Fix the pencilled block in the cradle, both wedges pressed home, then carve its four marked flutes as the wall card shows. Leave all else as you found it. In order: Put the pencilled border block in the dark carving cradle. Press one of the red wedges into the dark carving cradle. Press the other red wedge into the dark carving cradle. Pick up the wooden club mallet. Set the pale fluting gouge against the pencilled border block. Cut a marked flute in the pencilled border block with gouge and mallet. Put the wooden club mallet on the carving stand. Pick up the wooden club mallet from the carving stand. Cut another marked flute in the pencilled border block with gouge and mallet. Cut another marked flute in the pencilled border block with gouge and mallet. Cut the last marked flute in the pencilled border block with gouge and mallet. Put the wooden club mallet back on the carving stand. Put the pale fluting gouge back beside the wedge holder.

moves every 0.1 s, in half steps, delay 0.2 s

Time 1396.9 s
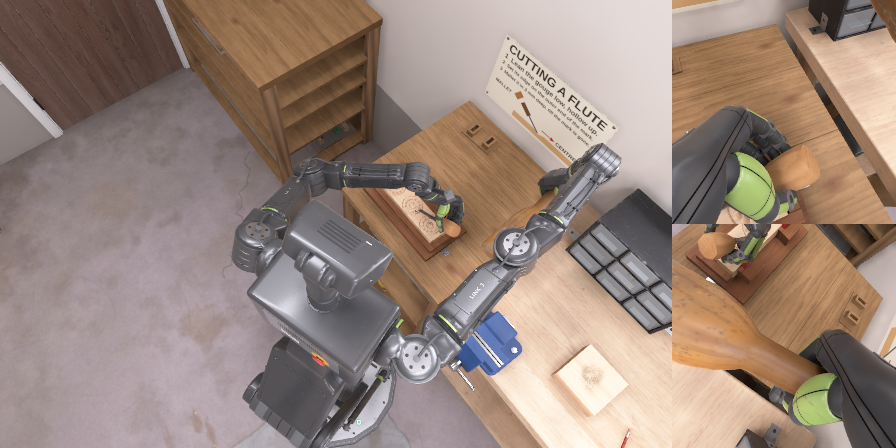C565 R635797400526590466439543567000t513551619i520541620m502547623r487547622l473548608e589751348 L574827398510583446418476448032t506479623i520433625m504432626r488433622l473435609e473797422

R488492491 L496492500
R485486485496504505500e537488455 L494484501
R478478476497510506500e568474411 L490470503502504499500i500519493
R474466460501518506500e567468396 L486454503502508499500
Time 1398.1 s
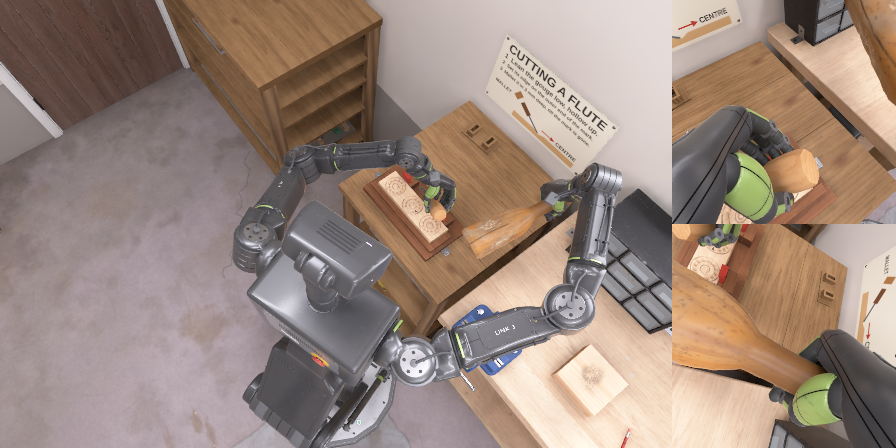C565 R628788388513593466469536588000t513551619i520541620m502547623r487547622l473548608e608742313 L562811405498587451407480468031t502479623i522435625m505432625r488431622l473435609e467789428

R487498484509538504500 L439486530512538501500
R487498484508538507500 L439486530512538501500
R490498485508538507500 L440486532511538499500
R490498485510536506500 L440490532511538499500t510462488m500513495r500508498
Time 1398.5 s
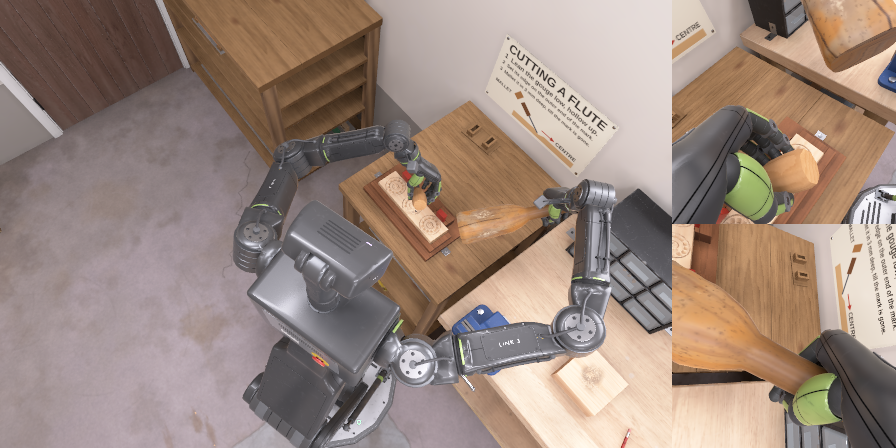C565 R626790385505596471496529596000t513551619i520541620m502547623r487547622l473548608e609742302 L550809412486591460402482494031t502479623i522435625m505432625r488431622l473435609e460786431

R490498485510536506500 L440492532511538499500
R489500483510536506500 L441494530512536501500
R489498483512538505500 L439496530513538500500
R489498483512538505500e498498471 L439500530512538498500
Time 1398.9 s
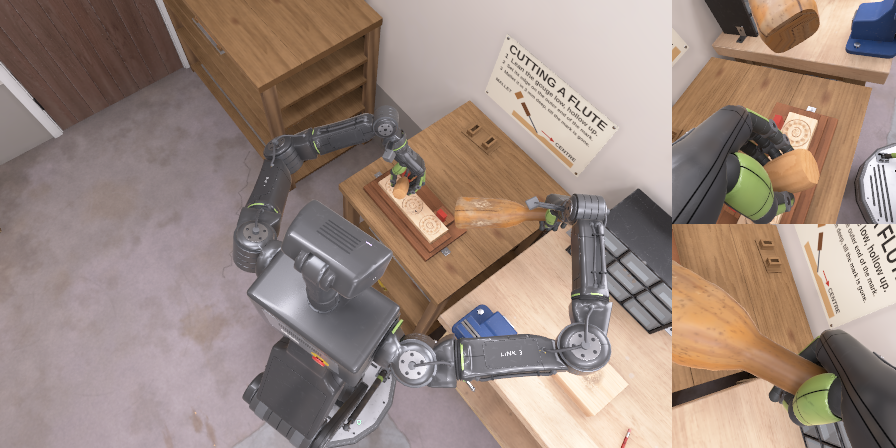C565 R624791382497597477521523595000t513551619i520541620m502547623r487547622l473548608e610742294 L537808420478594473403483519031t502479623i522435625m504432625r488431622l473435609e455784433

R489500483512538505500i498478485 L439502530511538499500
R488498486512538505500 L439504530512538501500e472488504
R490498485512538505500 L441502530512536501500
R489500483512538505500 L443500529511534499500
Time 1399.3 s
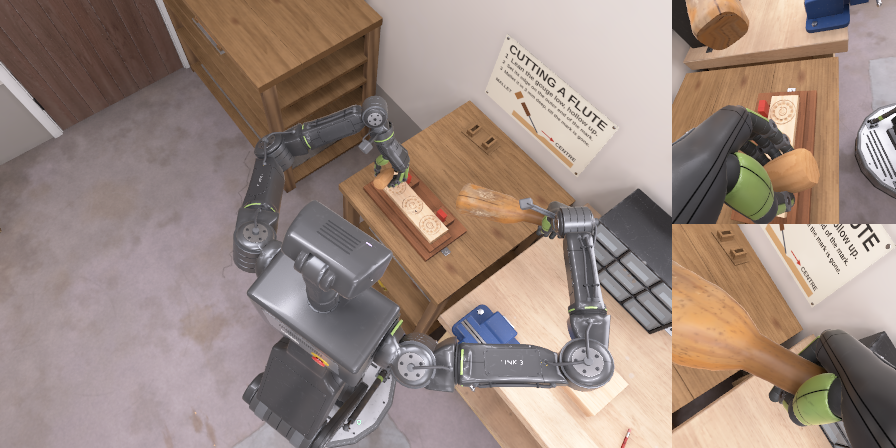C565 R623792379493599486547516587000t513551619i520541620m502547623r487547622l473548608e610742287 L525808428473596488412481544031t503479623i522435625m504432625r488431622l473435609e448783434

R489500483514538504500 L442500527511534499500
R487498484514538504500 L440502528512536501500
R489498483514536504500 L442502527510534501500
R490498485514534504500 L446502527509532500500
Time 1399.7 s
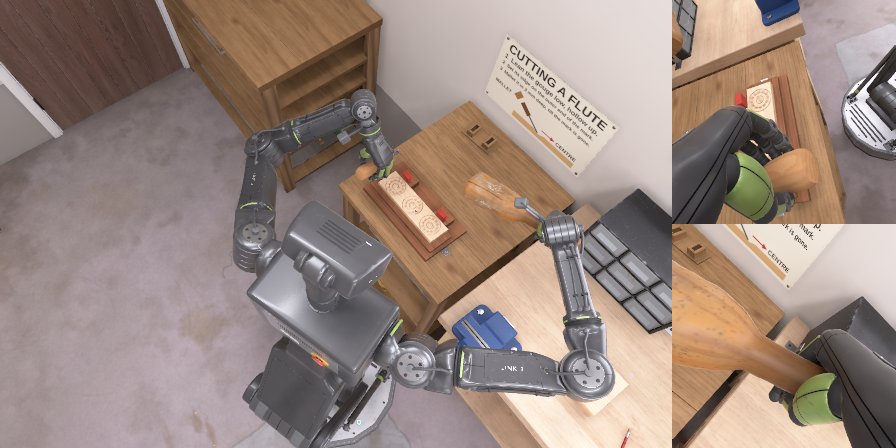C565 R621794376490599496569510571000t513551619i520541621m502547623r487547622l473548608e610743282 L513809435472596503426477564031t503479623i522435625m504432625r488431622l473435609e442781434

R492498489511528503500 L457502521508526498500e473482501
R493496492508520502500 L469500514506518499500e476478502
R494496494506510503500 L481498508504510500500e489484501
hold
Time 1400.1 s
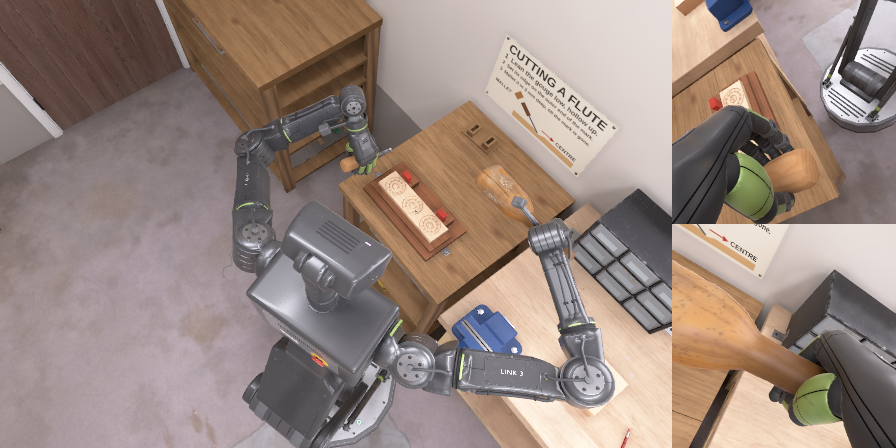C565 R619795373490599505585506553000t513551619i520541621m502547623r487547622l473548608e610744280 L502810441475595516443472577031t503479623i522435625m504432625r488431622l473435609e435779434

R496494497505500502500
L497496499500500500500
hold
R497492499
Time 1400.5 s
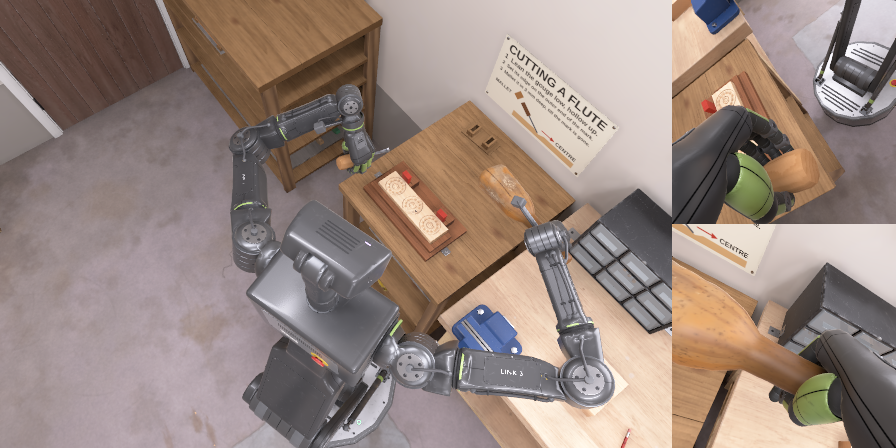C565 R619795373490599506587505549000t513551619i520541621m502547623r487547622l473548608e609744279 L500810442475595518446471579031t503479623i522435625m504432625r488431622l473435609e433777434

R497492499507500501500
L498498496
B503506500
B508516501
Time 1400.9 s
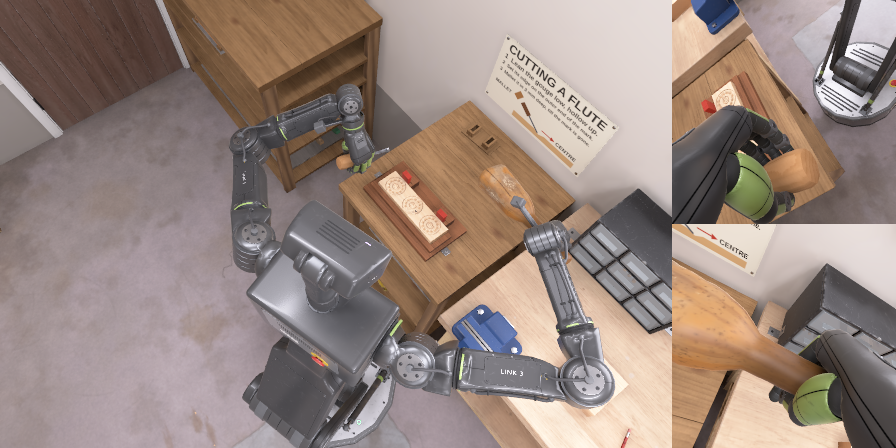C565 R619795373491599506587505549000t513551619i520541621m502547623r487547622l473548608e609744279 L500810443475595518447471579031t503479623i522435625m504432625r488431622l473435609e433777434

B514528501
B520539502
B524548502
Rt509530481 B527553502
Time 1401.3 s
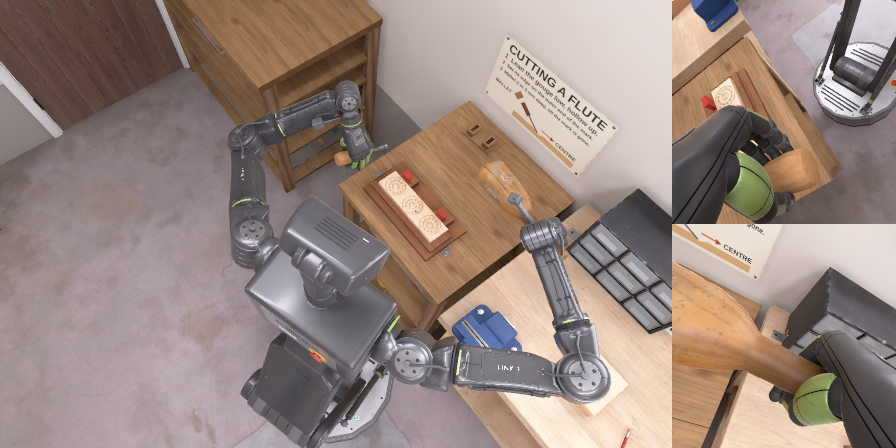C565 R617795378491599507587504549000t513551619i520541621m502547623r487547622l473548608e606744286 L498809447475595519447470579031t503479623i522435625m504432625r488431622l473435609e430777440

B528556502
B528555502
Lt510462487i498517494r501508497 B525551502
B523545502
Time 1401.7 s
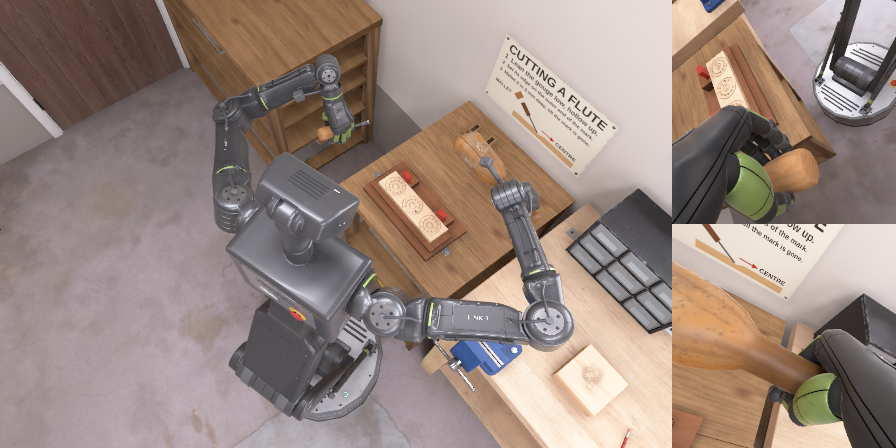C565 R603795403491599506587504550000t513551619i520541621m502547623r487547622l473548608e595744309 L484810471475595518446471579031t503479623i522435625m504432625r488431622l473435609e418777462

B518536501
Lr500506498 B513526501
B507515500
hold
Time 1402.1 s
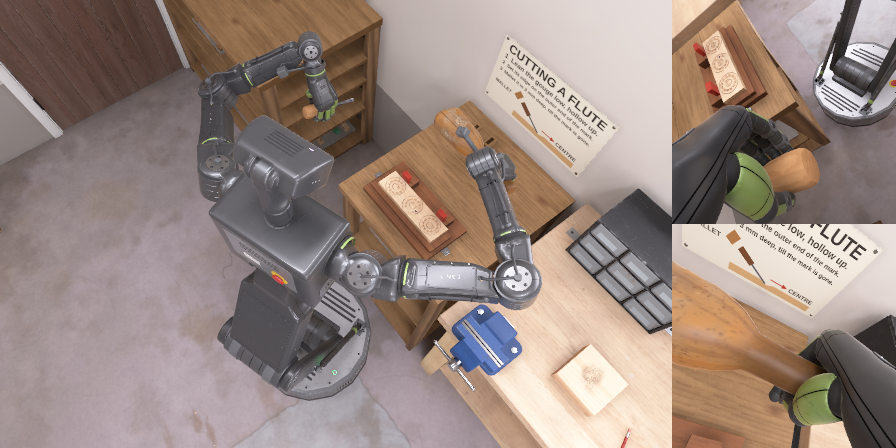C565 R592795423491599506586504550000t513551619i520541621m502547623r487547622l473548608e585745328 L473810491475595518445471579031t503479623i522435625m504432625r488431622l473435609e407777481

hold
hold
hold
hold
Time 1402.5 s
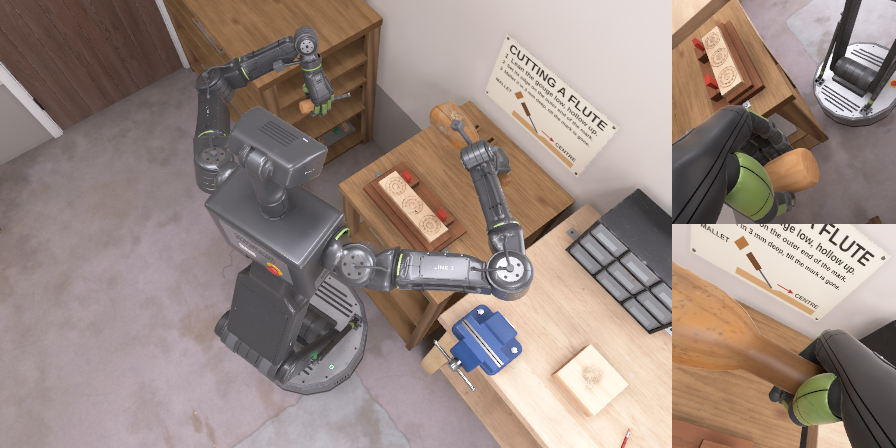C565 R591795426491599507586504550000t513551619i520541621m502547623r487547622l473548608e583745331 L471810493475595518445471579031t503479623i522435625m504432625r488431622l473435609e405777485

hold
hold
hold
hold
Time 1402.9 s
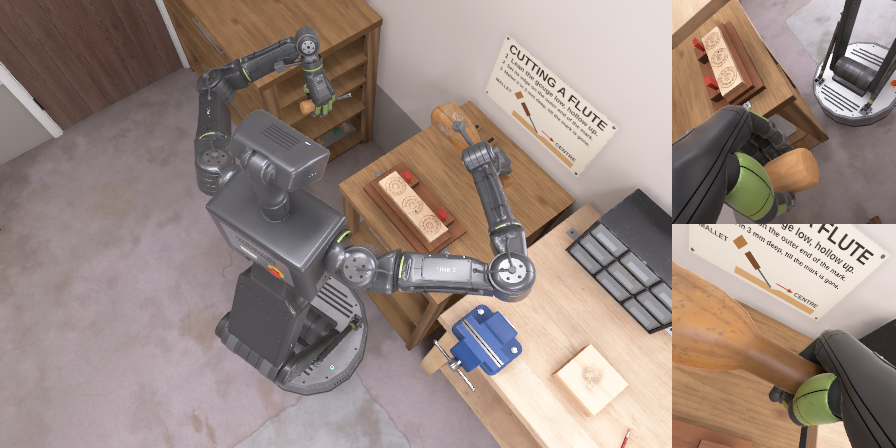C565 R591795426491599507586504550000t513551619i520541621m502547623r487547622l473548608e583744332 L471810494475595518445471579031t503479623i522435625m504432625r488431622l473435609e405777485

hold
R501496497505504502500
R504500498505510502500
R508508498505518502500
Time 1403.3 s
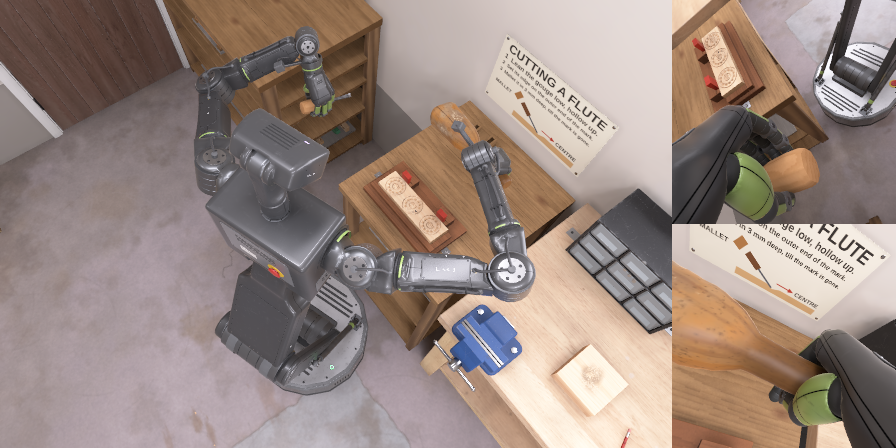C565 R591795426491599507586504550000t513551619i520541621m502548623r487547622l473548608e583745332 L471810493475595518446471579031t503479623i522435625m504432625r488431622l473435609e405777485

R512518496505528502500
R515526494505534502500i498479486
R519530492504538500500
R520530494504538500500
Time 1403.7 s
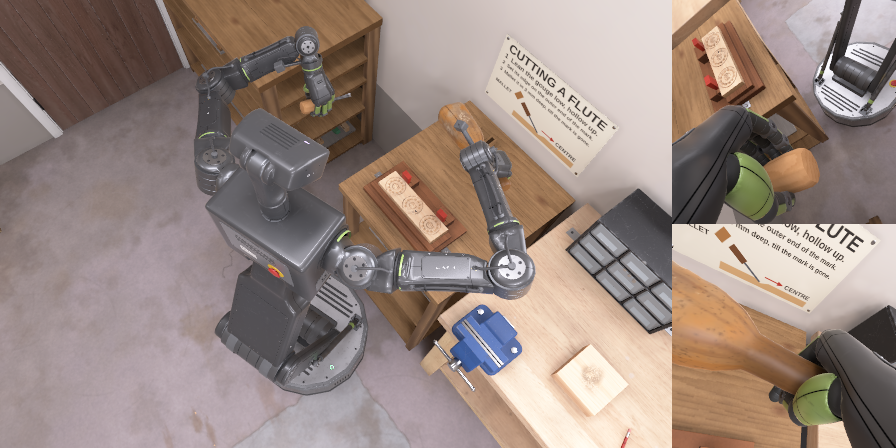C565 R593798426492599508592504538000t513551619i520541621m502548623r487547622l473548608e583745334 L471810494475595518445471579031t503479623i522435625m504432625r488431622l473435609e405777485

R517530493504538500500
R518530495506540499500e502500538
R520530494506540499500
R520528494506538499500
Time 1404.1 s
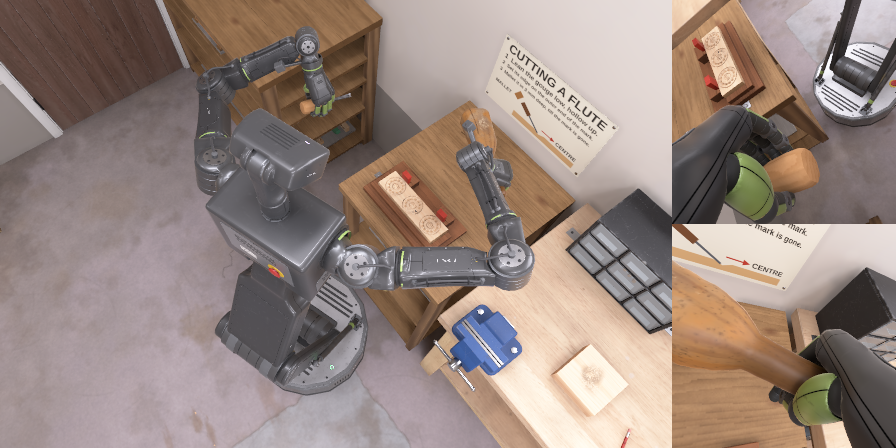C565 R598806424496599509599503511000t513551619i520541621m502548623r487547622l473548608e584746340 L471810494475595518446471579031t503479623i522435625m504432625r488431622l473435609e405777485

R517528493506538499500
R517528493506538499500
R517526493505536497500
R518528495506536494500
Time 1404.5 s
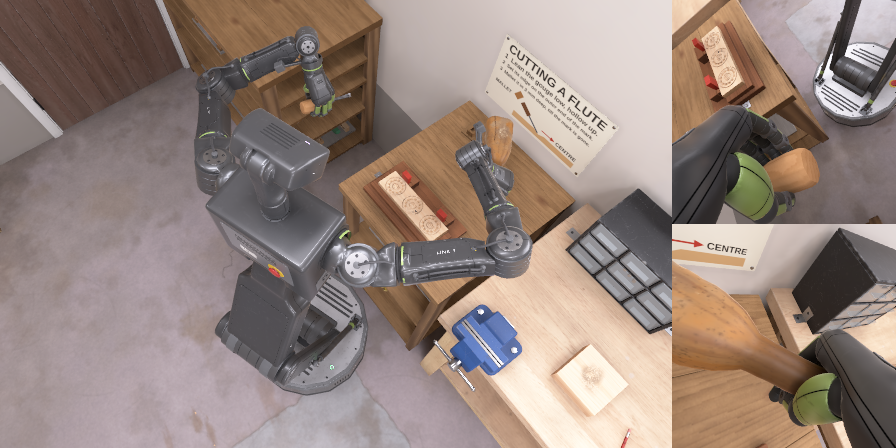C565 R602814424499599511598503482000t513551619i520541621m502548623r487547622l473548608e584747347 L471810494475595518446471579031t503479623i522435625m504432625r488431622l473435609e405777485

R518530495507538496500 Lt508462488r500505499
R520530494505538497500
R520530494504538495500e495514546
R517534493504536495500e495518546
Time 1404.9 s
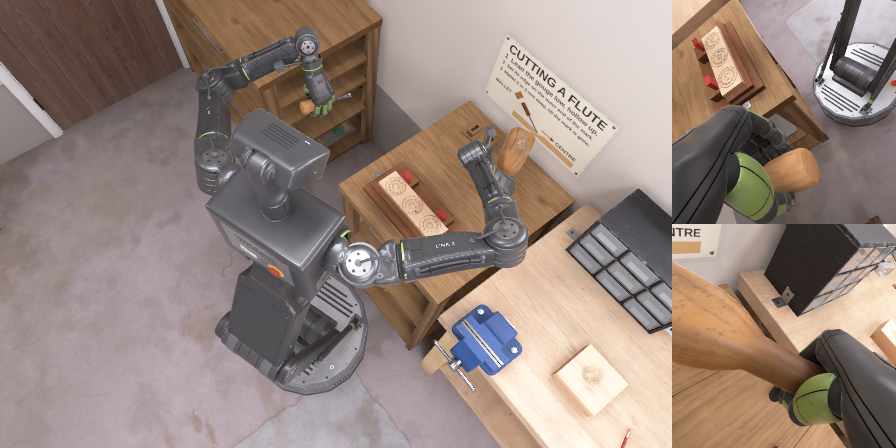C565 R607822423503599511590502456000t513551619i520541621m502548623r487547622l472548608e584751354 L471810494475595518446471579031t503479623i522435625m504432625r488431622l473435609e405777485

R515538494506534494500
R515548494506530494500
R513554495504528495500
R512552496504524495500
